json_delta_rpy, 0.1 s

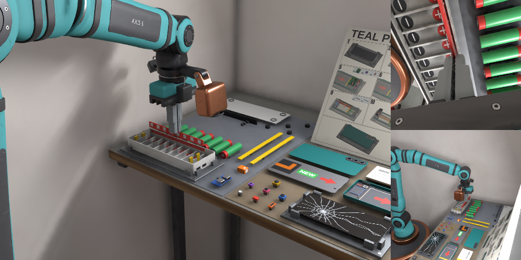R 634 -209 866, 0 0 -100, 81 -58 0, 2. Camera -405 -367 1337, 90 10 -41, 10 -100 -2

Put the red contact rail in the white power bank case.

{"arm": {"position": {"x": 0.0, "y": 0.0, "z": -5.0}, "grip": 0.00}}
